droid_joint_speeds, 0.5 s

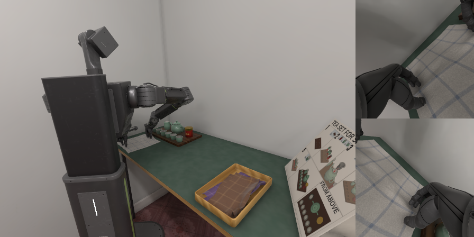R joints 83 44 -118 104 39 -30 55, 506 -121 13, 2 0 -100, 79 61 2, 26, tips 12 13 105, 20 50 106, 6 53 106, -9 34 55, -18 33 50. L joints 97 -4 -137 115 61 -81 165, 380 36 13, 1 1 -100, -81 -58 -2, 28, tips 13 -14 104, 20 -50 106, 5 -59 105, -8 -34 55, -18 -33 50. Torso joints 687. Base. Camera -707 -349 483, 96 0 -27, -2 -100 -6

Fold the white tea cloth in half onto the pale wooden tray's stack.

[0.00, 0.00, 0.00, 0.00, 0.00, 0.00, 0.00, 0.84, 0.000, 0.016, -0.002, 0.001, -0.014, -0.002, 0.000, 0.003, -0.003, 0.000, 0.000, 0.000, 0.000, 0.000, 0.000, 0.00, 0.00, 0.00, 0.00, 0.00, 0.00, 0.00, 1.00, 0.006, -0.066, -0.021, -0.006, 0.027, -0.012, 0.000, 0.037, -0.012, 0.000, 0.000, -0.006, 0.001, 0.000, -0.006, 0.000, 0.000, 0.000, 0.000]
